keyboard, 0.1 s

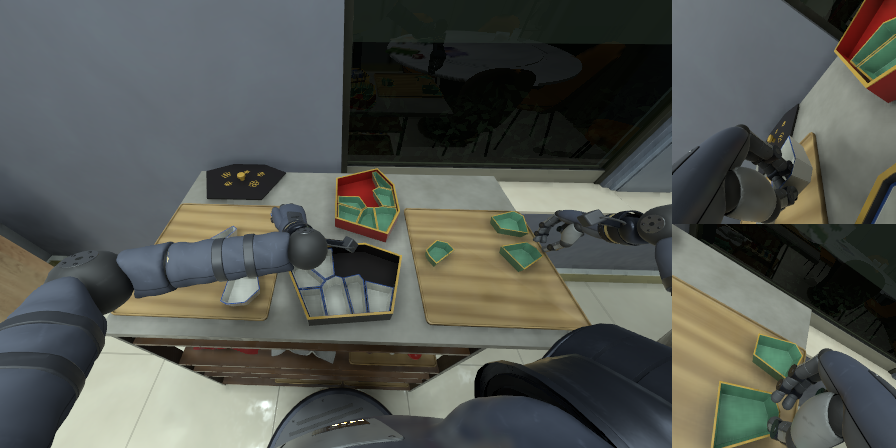R 527 492 366, -11 99 2, 13 0 99, 14, tips 15 32 124, 24 61 126, 6 61 125, -10 40 66, -22 39 60. L -125 488 402, -40 87 28, 9 34 -94, 0, tips 15 -40 124, 24 -53 125, 6 -54 126, -10 -43 56, -22 -42 51. Base. Head -16 49. Camera 1370, 0 75 66, 100 0 0

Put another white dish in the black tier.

R> a1 s3 i2 q4 x1 L> d5 s6 e4
